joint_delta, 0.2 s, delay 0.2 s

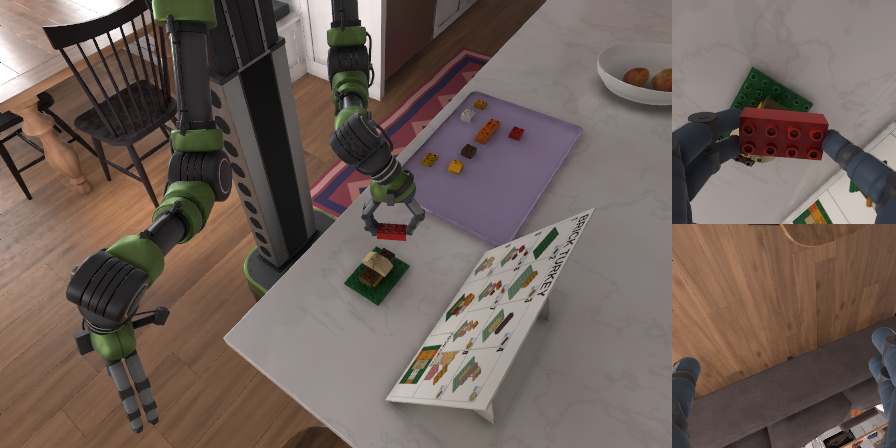R joints 55 29 88 -32 -115 -54, 386 -744 183, 27 -40 -88, 94 -6 32, 126, tips 0 -75 146, 12 74 147, -12 74 147. L joints -50 26 81 -40 -89 -106, 513 -178 114, 9 -9 -99, 88 47 4, 57, tips 0 36 145, 12 -38 146, -12 -38 147. Torso joints 764. Base. Camera 827 -681 872, -43 45 -78, 78 63 -7

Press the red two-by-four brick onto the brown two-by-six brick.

R500500501500499500500i500500500m500500500 L503529442592616263485t500471491i500526494m500526494 B500500500
